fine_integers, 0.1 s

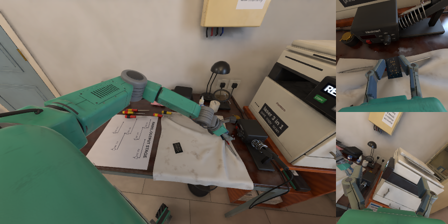R 459 -329 437, 84 54 -7, 53 -79 31, 116. L 612 11 42, 46 -58 -67, -78 -63 0, 35. Base. Head 36 40. Camera 112 47 531, 62 45 -64, 59 -81 0
45898,-32871,43712,-19714,-9359,-20167,11600,61230,1109,4190,23347,-11222,10364,3482,0,0,0,6288,6986

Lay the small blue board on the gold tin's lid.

45906,-32879,43707,-19714,-9354,-20171,11600,61476,860,4297,23074,-11045,10698,2964,8,14,0,6267,6989
